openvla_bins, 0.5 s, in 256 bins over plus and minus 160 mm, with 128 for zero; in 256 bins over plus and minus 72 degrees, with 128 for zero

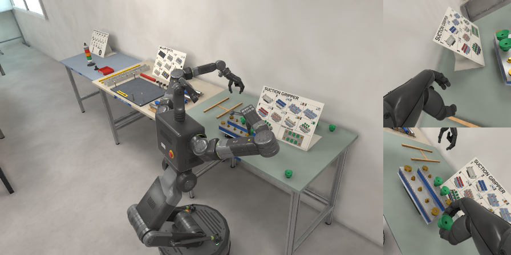R 352 22 1824, 10 83 55, 39 -54 75, 25, tips 15 25 124, 24 65 125, 6 66 125, -10 42 56, -22 41 51. L 314 -255 2171, 11 83 55, -97 -4 26, 47, tips 15 -16 124, 24 -77 125, 6 -77 125, -10 -41 66, -22 -40 59. Base. Camera 2066, -11 -83 -55

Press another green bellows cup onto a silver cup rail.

81 84 185 127 123 125 28 128 128 128 128 128 128 128 128 128 128 128 128 128 128 128 128 128 129 128 128 128 124 128 128 128 128 128 128 128 128 128 128 128 128 128 128 128 128 128 128
